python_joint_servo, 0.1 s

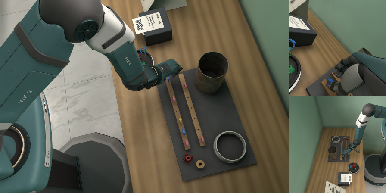R joints -23 56 118 -38 6, 526 214 69, 8 10 -99, 95 30 11, 22, tips 15 28 125, 24 65 125, 6 65 125. Torso joints 791. Base. Camera 418 -187 945, 1 36 -93, 97 -22 -8
arm.servo_j([-0.394, 0.982, 2.061, -0.657, 0.104])
arm.gripper.move(0.022)
arm.move_thumb(0.015, 0.028, 0.125)
arm.move_index(0.024, 0.065, 0.125)
arm.move_middle(0.006, 0.065, 0.125)
torso.move(0.791)
base.move(0.000, 0.000, 0.000)

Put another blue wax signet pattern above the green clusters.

arm.servo_j([-0.392, 0.986, 2.061, -0.663, 0.134])
arm.gripper.move(0.023)
arm.move_middle(0.007, 0.065, 0.125)
base.move(0.000, 0.000, 0.001)
